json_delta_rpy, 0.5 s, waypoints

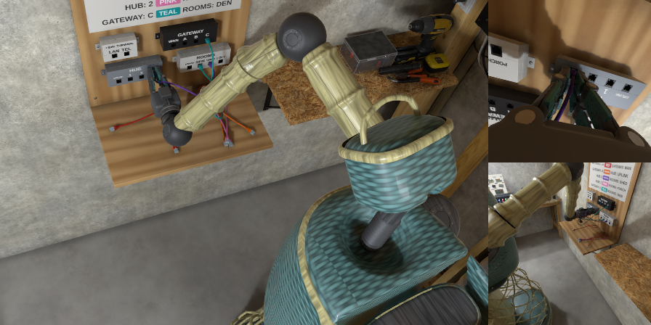R 890 120 1052, 100 -9 1, 9 100 0, 12. Base. Camera -175 522 2260, 45 -35 -82, -46 -88 12

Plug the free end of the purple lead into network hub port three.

{"arm": {"position": {"x": -1.7, "y": 0.8, "z": -1.1}, "rotation": {"roll": -0.9, "pitch": -4.8, "yaw": 0.1}, "grip": 0.00}}
